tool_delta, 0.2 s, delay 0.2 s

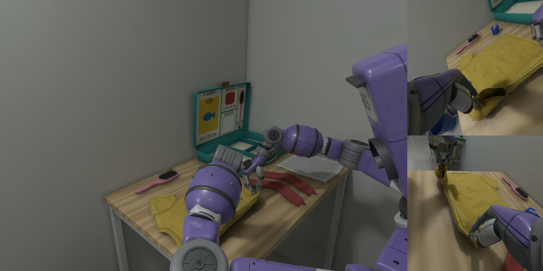R 193 527 868, 22 95 -22, -97 23 3, 0, tips 17 48 121, 23 59 126, 4 53 124, -12 50 122. L 16 488 660, 12 98 -12, 66 -17 -73, 0, tips 14 -48 120, 19 -60 126, 3 -54 125, -12 -51 122. Base. Camera 581, -1 33 94, 100 2 0

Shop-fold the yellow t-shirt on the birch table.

R495507496508507500500t503526485i496474489m501492496r500499500 L498470492493500500500t505476486i500524490m502510495r500500500 B500500500
